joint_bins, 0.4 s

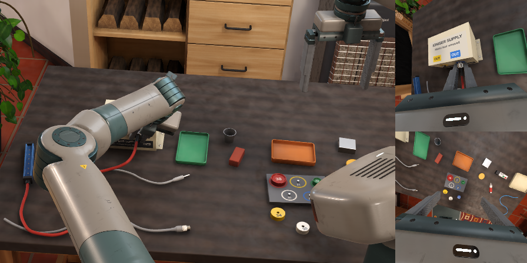R joints 120 24 -106 66 -63 98 -139, 700 -174 313, 0 0 -100, 0 -100 0, 128. L joints 94 24 -104 69 63 -67 39, 883 242 60, 54 19 -82, -16 -93 -32, 17. Torso joints 593. Camera -367 334 1015, 79 -16 -60, -16 -99 5

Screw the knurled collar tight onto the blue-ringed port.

128 128 128 129 128 127 128 255 125 90 87 116 79 83 138 17 130
